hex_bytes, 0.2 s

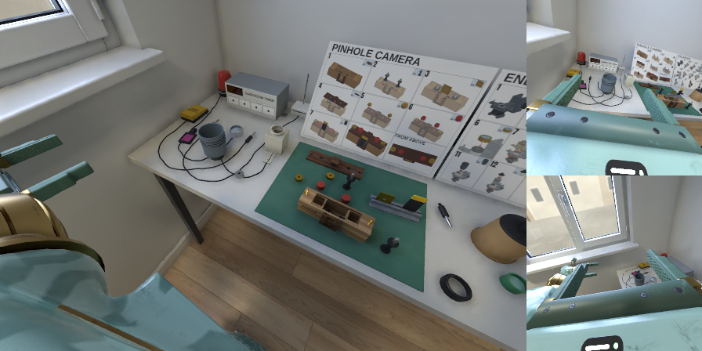R 68 -27 151, -78 7 62, 62 -6 78, 110. L -336 243 252, 58 7 81, 81 -2 -58, 110. Base. Head 32 50. Camera 472, 0 76 65, 100 0 0

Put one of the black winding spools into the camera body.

76983D7A47B379782719A800800800800800800000800800800800800
